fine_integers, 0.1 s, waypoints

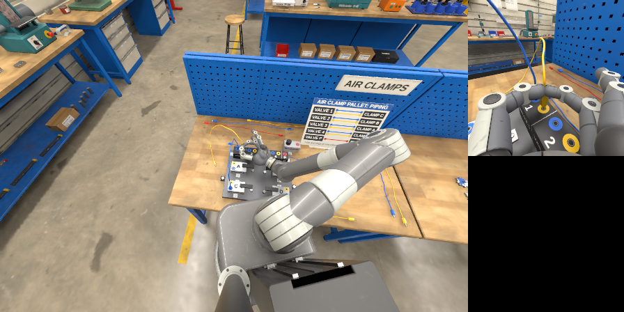R 534 -14 121, 79 60 -7, 61 -80 -2, 0, tips 0 -13 159, 30 95 176, 0 6 162, -30 94 176. Base. Camera 7 144 895, 51 -10 -85, -19 -98 0
53432,-1404,12075,-19193,-6319,-17785,0,0,-1323,15913,3034,9453,17639,0,593,16183,-3034,9426,17630,0,0,0

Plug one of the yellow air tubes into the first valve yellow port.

53254,-1420,11543,-19223,-6318,-17768,0,0,-229,15219,3034,10052,17339,0,-1309,14989,-3034,10026,17330,-2,0,-6
